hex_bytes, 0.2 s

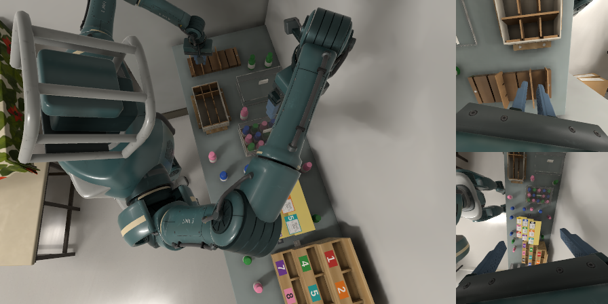R 141 574 285, -1 100 0, 84 1 54, 110. L -118 1083 713, 0 100 0, -100 0 6, 19. Base. Camera 1973, 0 96 28, 100 0 0

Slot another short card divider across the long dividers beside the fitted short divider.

8008008008008008000006F883D8287FA805574D31800800800
